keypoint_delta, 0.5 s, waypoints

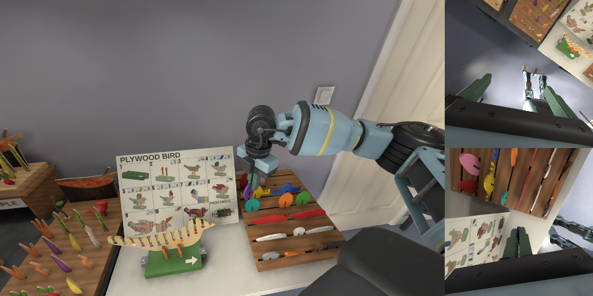R 94 385 398, 0 100 0, 64 0 -77, 5. L -401 141 12, 0 100 0, 88 0 48, 110. Base. Head -28 32. Camera 601, 0 53 85, 100 0 0

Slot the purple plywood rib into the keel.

R320475440495501486503501514 L500500500500499501500500500 B500500500
